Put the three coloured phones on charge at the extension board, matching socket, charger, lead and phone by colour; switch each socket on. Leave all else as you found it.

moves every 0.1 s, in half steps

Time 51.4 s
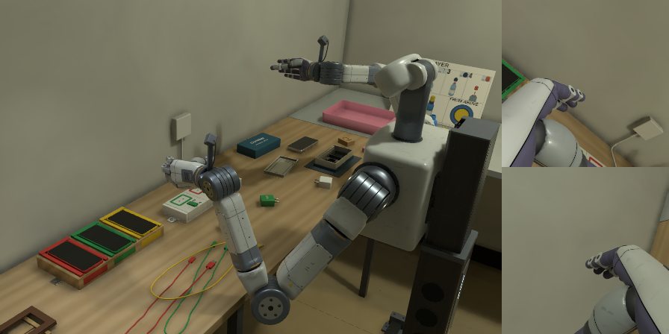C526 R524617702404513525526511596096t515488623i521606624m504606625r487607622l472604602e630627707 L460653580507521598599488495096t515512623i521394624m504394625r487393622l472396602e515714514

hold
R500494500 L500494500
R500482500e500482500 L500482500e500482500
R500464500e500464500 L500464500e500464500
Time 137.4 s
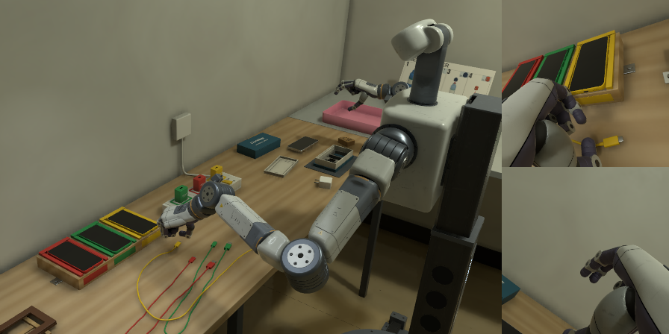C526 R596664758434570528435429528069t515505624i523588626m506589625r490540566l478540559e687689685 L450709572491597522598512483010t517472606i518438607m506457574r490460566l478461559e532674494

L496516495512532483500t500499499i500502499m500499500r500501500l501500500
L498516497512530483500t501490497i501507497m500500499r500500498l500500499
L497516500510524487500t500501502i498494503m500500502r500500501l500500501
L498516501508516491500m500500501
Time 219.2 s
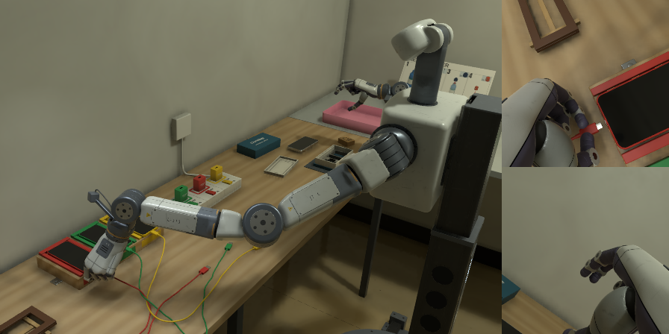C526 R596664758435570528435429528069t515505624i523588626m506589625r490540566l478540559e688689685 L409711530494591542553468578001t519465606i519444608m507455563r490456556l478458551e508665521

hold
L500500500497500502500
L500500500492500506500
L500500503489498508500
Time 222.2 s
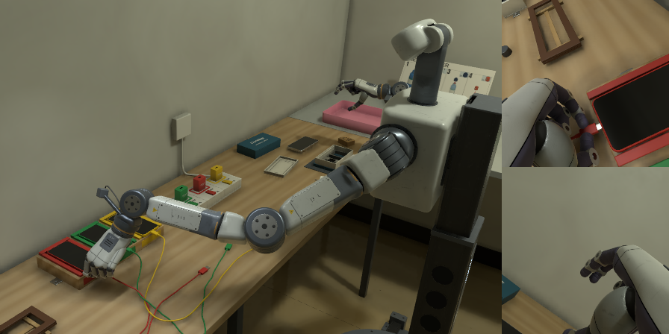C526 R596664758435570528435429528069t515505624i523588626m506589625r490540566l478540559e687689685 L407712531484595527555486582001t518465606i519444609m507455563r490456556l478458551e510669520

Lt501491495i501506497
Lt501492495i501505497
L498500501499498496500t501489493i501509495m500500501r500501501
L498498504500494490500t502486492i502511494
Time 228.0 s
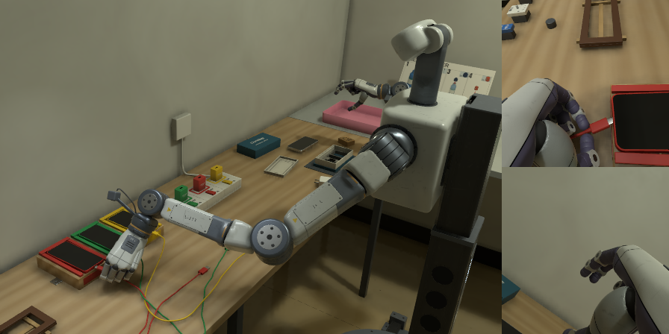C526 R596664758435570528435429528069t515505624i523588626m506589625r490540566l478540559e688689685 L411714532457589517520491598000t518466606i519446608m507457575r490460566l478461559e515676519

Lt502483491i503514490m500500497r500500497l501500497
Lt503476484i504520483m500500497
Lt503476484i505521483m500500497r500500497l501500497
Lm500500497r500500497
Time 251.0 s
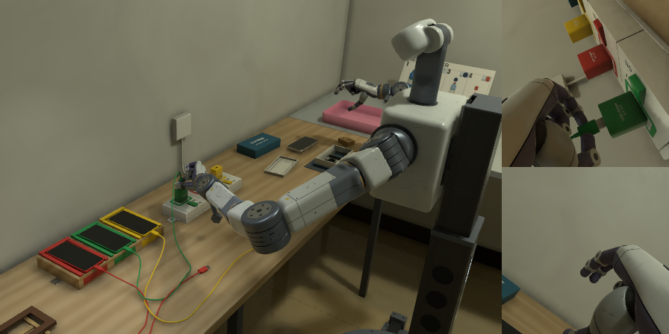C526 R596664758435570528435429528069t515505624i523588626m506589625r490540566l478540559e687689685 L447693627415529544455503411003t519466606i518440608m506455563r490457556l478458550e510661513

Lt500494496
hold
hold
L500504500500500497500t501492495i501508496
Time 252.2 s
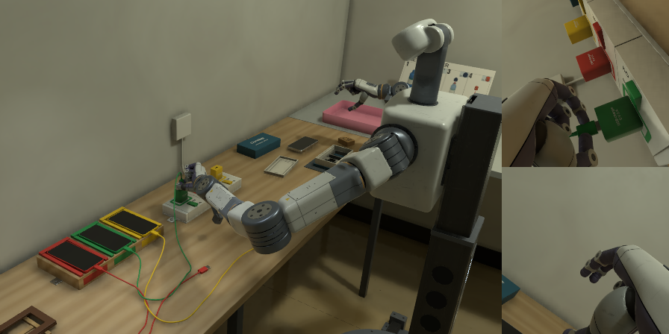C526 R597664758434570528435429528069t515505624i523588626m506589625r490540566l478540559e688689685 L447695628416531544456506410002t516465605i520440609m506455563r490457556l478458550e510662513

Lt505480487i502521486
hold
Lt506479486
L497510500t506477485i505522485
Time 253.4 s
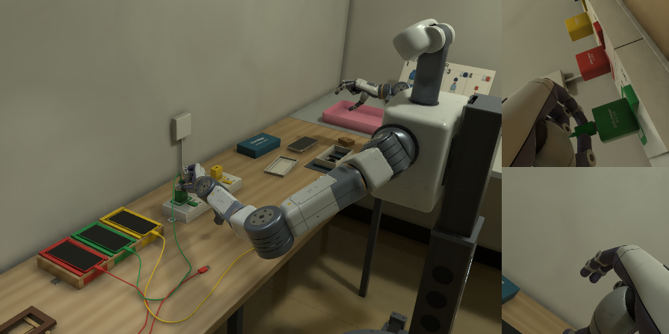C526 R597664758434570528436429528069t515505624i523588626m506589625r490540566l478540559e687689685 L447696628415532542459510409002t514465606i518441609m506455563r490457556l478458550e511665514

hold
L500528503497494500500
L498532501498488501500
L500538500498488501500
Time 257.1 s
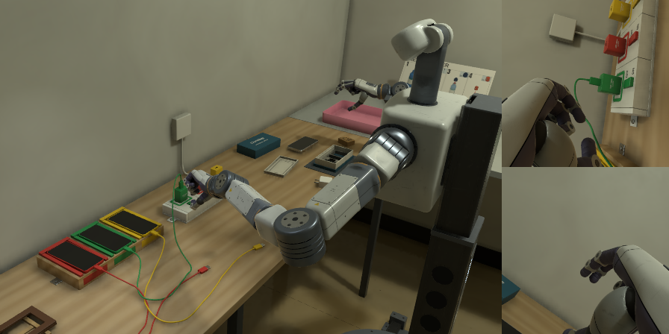C526 R596664758434570528435429528069t515505624i523588626m506589625r490540566l478540559e687689685 L459690590439577518510531405010t517471606i517435608m506457574r490460566l478461559e526650486

L507516430507482462500
L507518427507482462500
L507520427507480462500
L507520430507482462500
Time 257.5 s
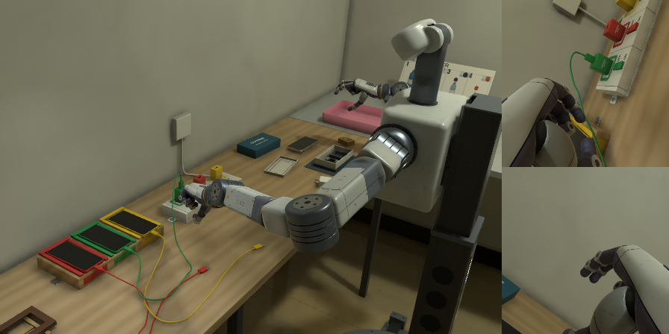C526 R596664758434570528435429528069t515505624i523588626m506589625r490540566l478540559e687689685 L461694576458589516530530409010t517471606i517435608m506457574r490460566l478461559e530637480

L508524431507482462500
L508526431507482462500
L510526430507482462500
L508526431507482462500
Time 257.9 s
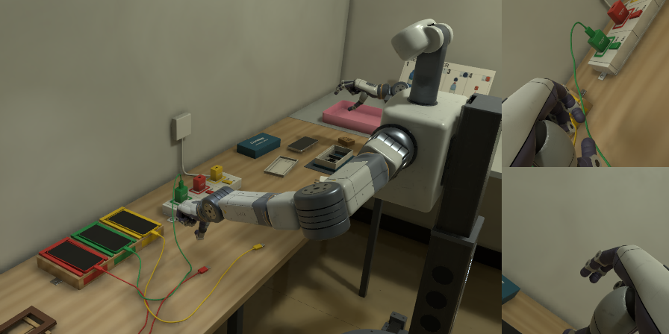C526 R596664758435570528435429528069t515505624i523588626m506589625r490540566l478540559e687689685 L464699562480597516547524415010t517471606i517435608m506457574r490460566l478461559e534628478

L508528434507482462500
L507530437507480462500
L510530440509480463500
L511534444508482464500
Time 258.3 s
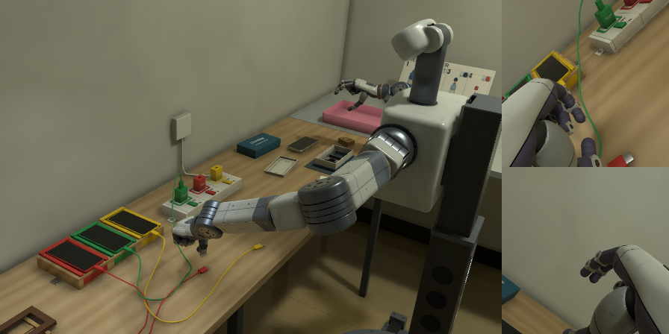C526 R596664758435570528435429528069t515505624i523588626m506589625r490540566l478540559e687689685 L466706550502598520563514424010t517471606i517435608m506457574r490460566l478461559e536625476

L510536450508482464500
L509536466506486471500
L507532480504490479500
L508526491502494486500
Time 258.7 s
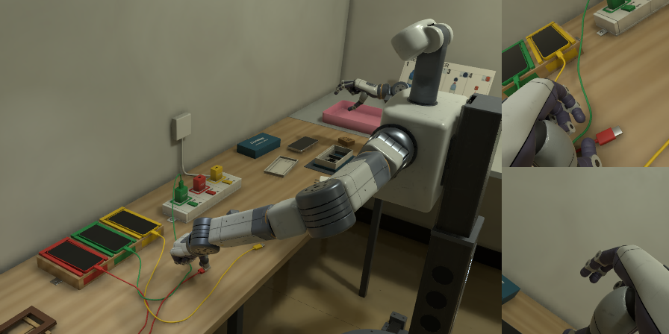C526 R596664758435570528435429528069t515505624i523588626m506589625r490540566l478540559e687689685 L469712544518595525571505430010t517471606i517435608m506457574r490460566l478461559e536626477

hold
hold
hold
L503512508
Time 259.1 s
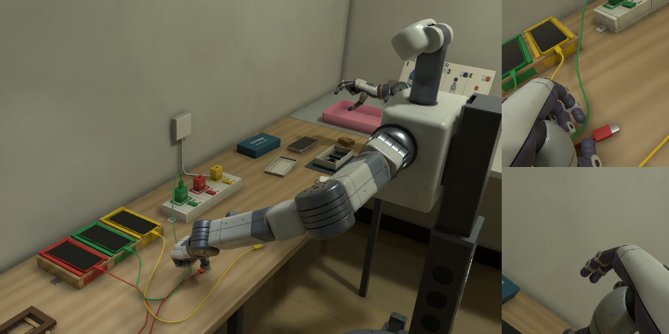C526 R596664758435570528435429528069t515505624i523588626m506589625r490540566l478540559e688689685 L469713543519595525572503430010t517471606i517435608m506457574r490460566l478461559e535627477

L508526514498500501500
L511536514
L508534511
L505530506
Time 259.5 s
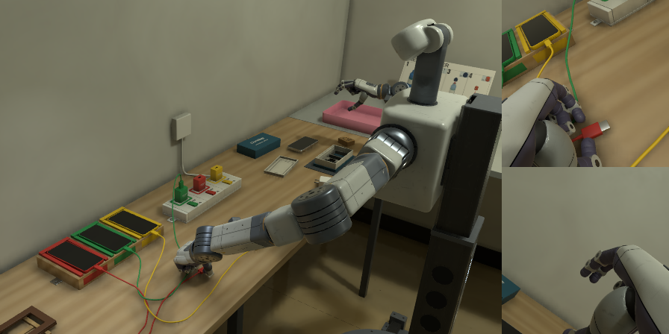C526 R596664758435570528435429528069t515505624i523588626m506589625r490540566l478540559e688689685 L471719546519595524572503430010t517471606i517435608m506457574r490460566l478461559e534630478

L502526503
L501518502
hold
Lt499500502
Lt499501502
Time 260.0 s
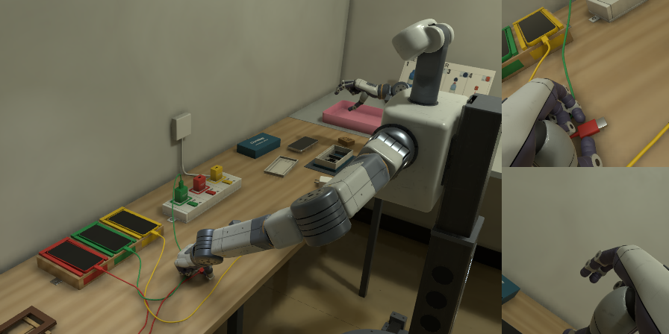C526 R597664758434570528435429528069t515505624i523588626m506589625r490540566l478540559e687689685 L471721546519595524572503430009t518471605i517435608m506457574r490460566l478461559e533632478

hold
Lt499496501i500505500
hold
Li501505500
Li501505500
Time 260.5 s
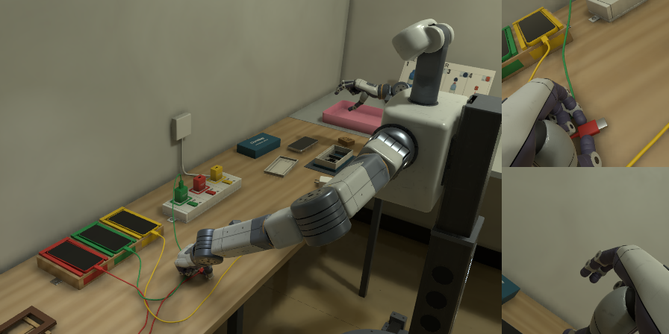C526 R597664758434570528435429528069t515505624i523588626m506589625r490540566l478540559e687689685 L471721546519595524572503430005t518468605i518439608m506457574r490460566l478461559e533632478

Lt499500501i500501500
Lt500497500i501504498m500499499r500500499l501500499
Lt500492497i501508495m500500497r500500497l501500497
Lt501489495i502512493m500500497
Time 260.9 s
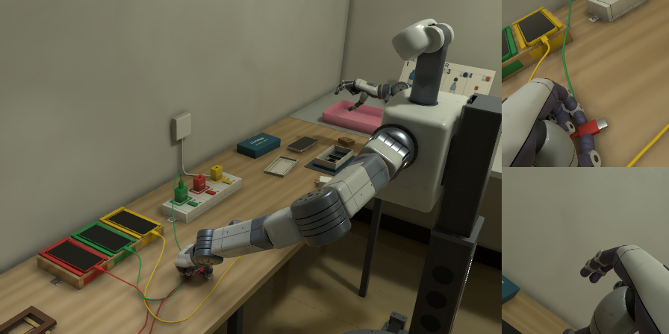C526 R597664758434570528435429528069t515505624i523588626m506589625r490540566l478540559e687689685 L471721546519595524572503430003t518467605i518441607m506456573r490460565l479461558e533632478

Lm500500497r500500497l501500497
Lt501488495i503513494m500500497r500500497
Lm500500497r500500497l500500498
Lt500488495m500500497r500500497l500500498
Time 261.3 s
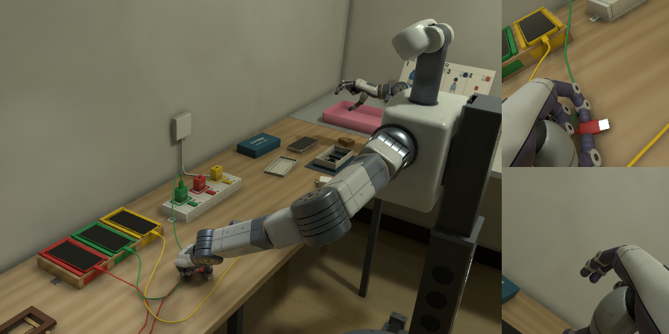C526 R597664758434570528435429528069t515505624i523588626m506589625r490540566l478540559e687689685 L471721546519595524572503430002t519467605i527441608m506457569r490460561l479461555e533632478

hold
L500510500i493513492m500500497r500499497l500499498
L498508501t502488493m500500497l500499498
L499504498
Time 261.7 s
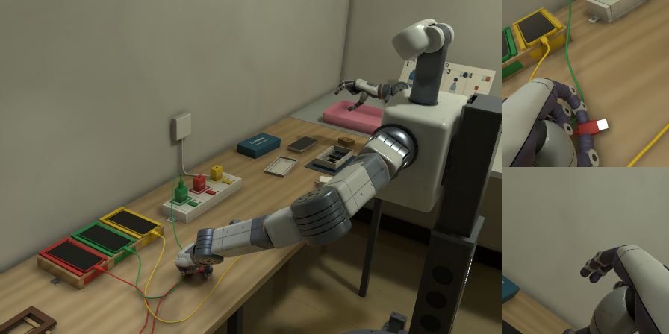C526 R597665758434570528435429528069t515505624i523588626m506589625r490540566l478540559e688689685 L471721546519595524572503430002t517466605i519441607m506456565r490459558l479460552e533632478

L499498498t501487494m500499498r499499498l500499499
L500492497
L500484500
L501478502t501490495i502511495m500499499r500498499l500499499
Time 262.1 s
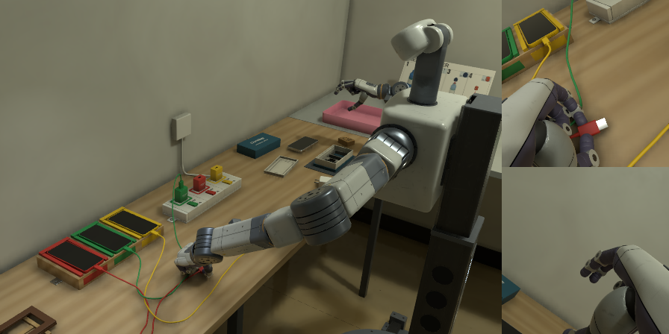C526 R596664758435570528435429528069t515505624i523588626m506589625r490540566l478540559e687689685 L471720546519595524572503430002t517466606i518442607m506456563r490458556l478459551e534631478

L500478500t501494497i501507497
L499480498
L500486500
L501492502
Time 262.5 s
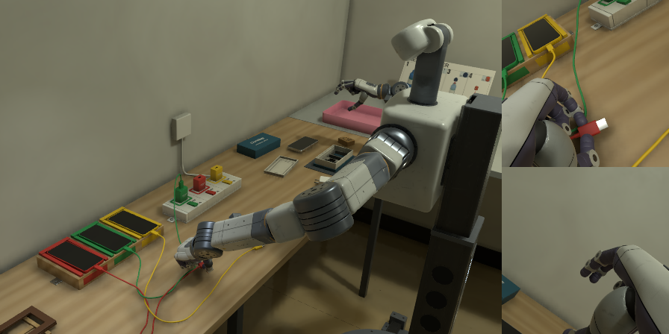C526 R596664758435570528435429528069t515505624i523588626m506589625r490540566l478540559e687689685 L471716546519595524572503430003t517467607i518442608m506455562r490457555l478458550e535628477

hold
hold
hold
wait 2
L499488508498502504500
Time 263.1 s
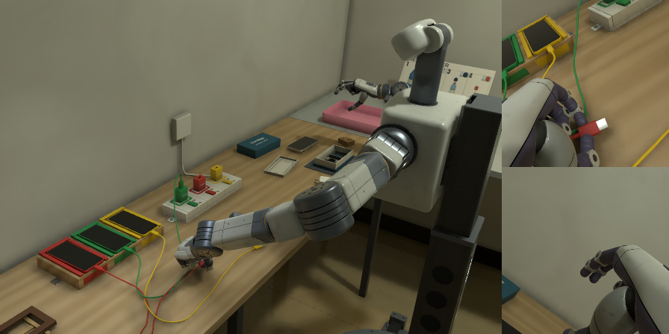C526 R596664758435570528435429528069t515505624i523588626m506589625r490540566l478540559e688689685 L471715546519595524572503430003t517467607i518442608m506455562r490457555l478458550e535628477

L497474520499504508500
L498462537496510518500
L497460552495514526500
L496460568491518532500
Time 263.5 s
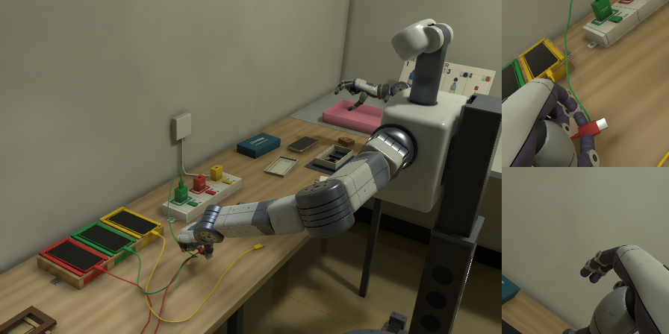C526 R596664758435570528435429528069t515505624i523588626m506589625r490540566l478540559e688689685 L470708554507598520565511425003t517467607i518442608m506455562r490457555l478458550e535627477

L497464575491518534500
L496468578491518534500
L496470581492518536500
L494472582492518536500
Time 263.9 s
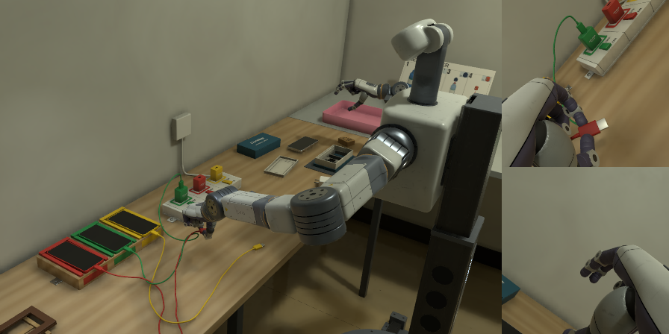C526 R596664758435570528435429528069t515505624i523588626m506589625r490540566l478540559e688689685 L469702569487598515552520417003t518467607i518442608m506455562r490457555l478458550e533632478

L494474582492520536500
L491474582492520536500
L493476583492520536500
L493478583492518536500
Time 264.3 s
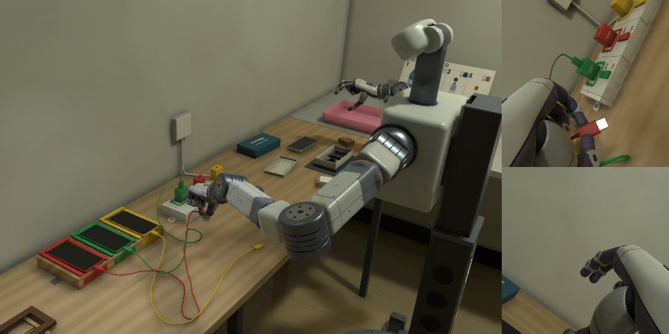C526 R596664758435570528435429528069t515505624i523588626m506589625r490540566l478540559e688689685 L467697586465593513535526410003t518467607i518442608m506455562r490457555l478458550e528644483

L495480584492518536500
L494480582492518536500
L494482582491518534500
L494484582491518534500
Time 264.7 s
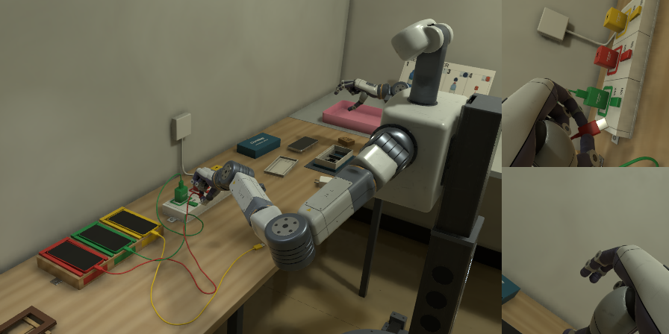C526 R596664758435570528435429528069t515505624i523588626m506589625r490540566l478540559e688689685 L465693602446583513517526405003t518467607i518442608m506455562r490457555l478458550e522658493

L494486582491518534500
L494488582492520536500
L495490579492520536500
L495490579492520536500t500493496
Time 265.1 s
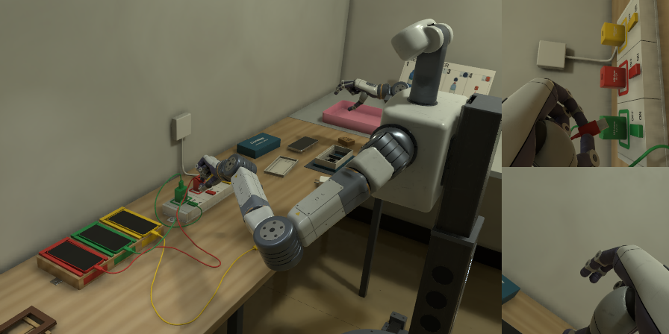C526 R596664758435570528435429528069t515505624i523588626m506589625r490540566l478540559e688689685 L463690618429569517498523403003t518467607i518442608m506455562r490457555l478458550e517667506

L495492579491518534500t500494497
L493494578491518534500
L494496575493518533500
L494500572494520535500
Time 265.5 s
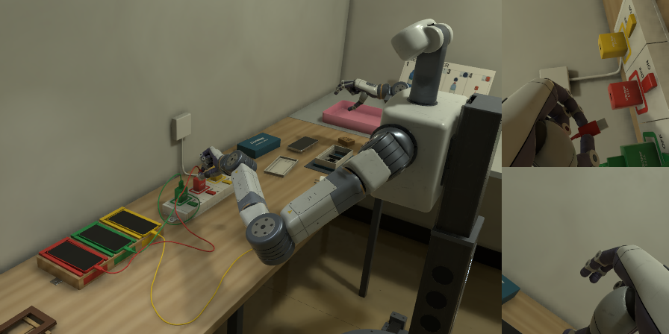C526 R596664758435570528435429528069t515505624i523588626m506589625r490540566l478540559e688689685 L461688634418552523482515403003t517467607i518442608m506455562r490457555l478458550e513673518

L493502568492520536500
L494510562491518534500
L495514554493516530500
L498520537495512524500
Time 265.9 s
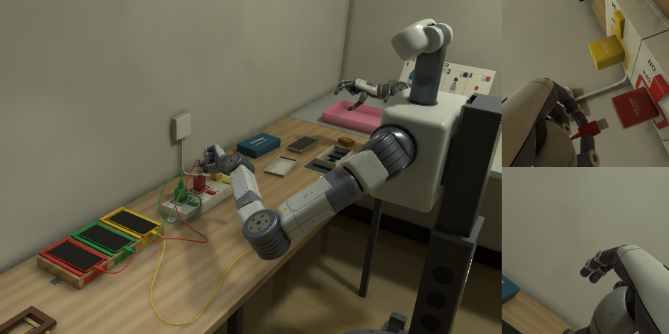C526 R596664758435570528435429528069t515505624i523588626m506589625r490540566l478540559e688689685 L460689646411534531468504405003t517467607i518442608m506455562r490457555l478458550e512676527

L498520521496508515500
L499516508498504507500
L500506503
hold
hold
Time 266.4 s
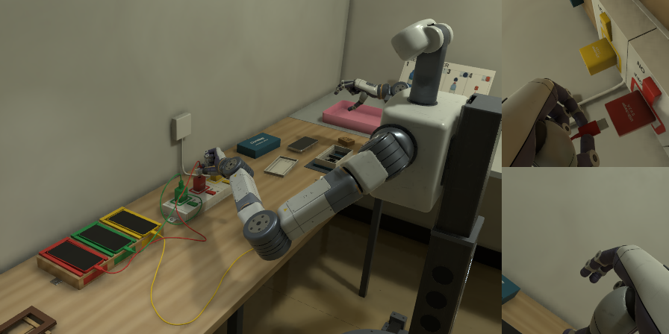C526 R596664758435570528435429528069t515505624i523588626m506589625r490540566l478540559e687689685 L460691648411530533466501406003t517467607i518442608m506455562r490457555l478458550e512678529

L500504500497502500500
L498508501
hold
hold
